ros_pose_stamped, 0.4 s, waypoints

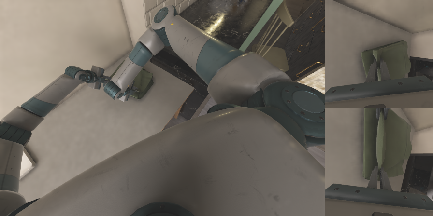R 582 -61 63, 46 -37 -81, 44 -70 57, 9. L 731 56 62, 37 -45 -81, 50 -64 58, 10. Base. Head -28 65. Camera 111 -27 687, 37 -20 -91, -46 -89 0
right_pose: {position: {x: 0.5823, y: -0.0615, z: 0.0627}, orientation: {x: 0.905, y: 0.291, z: 0.171, w: 0.259}}
right_gripper: {position: 0.0088}
left_pose: {position: {x: 0.7307, y: 0.0564, z: 0.0624}, orientation: {x: 0.900, y: 0.310, z: 0.108, w: 0.286}}
left_gripper: {position: 0.0101}
base: {forward: 0.0000, left: 0.0000, turn_left: 0.000}
head: {pan: -0.481, tilt: 1.131}

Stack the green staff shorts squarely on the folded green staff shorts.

right_pose: {position: {x: 0.5804, y: -0.0598, z: 0.0581}, orientation: {x: 0.906, y: 0.291, z: 0.170, w: 0.257}}
right_gripper: {position: 0.0048}
left_pose: {position: {x: 0.7289, y: 0.0588, z: 0.0570}, orientation: {x: 0.902, y: 0.310, z: 0.108, w: 0.280}}
left_gripper: {position: 0.0063}
base: {forward: 0.0001, left: -0.0001, turn_left: 0.000}
